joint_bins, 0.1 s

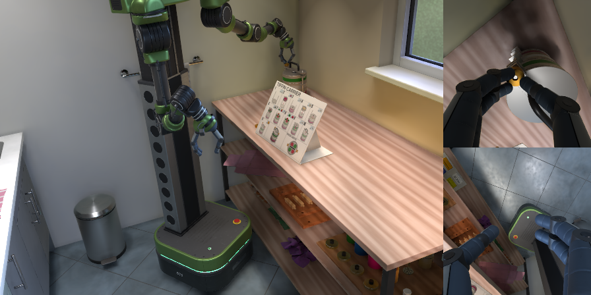R joints 31 -3 135 37 -108 135, 395 -338 1011, -1 -1 -100, -83 -56 1, 48, tips 0 -33 146, 12 32 146, -12 32 147. L joints 95 59 32 39 -83 100, 87 920 989, 0 0 -100, 96 30 0, 7, tips 0 12 146, 12 -11 147, -12 -13 147. Torso joints 669. Base. Camera 1337 -1455 1762, -55 70 -45, 81 57 -9

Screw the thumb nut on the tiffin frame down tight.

128 128 128 128 128 128 98 128 128 128 128 128 128 128 128 128 128 124 140 127 127 138 22 128 128 128 128 128 128 128 128 128 128 128 128 128
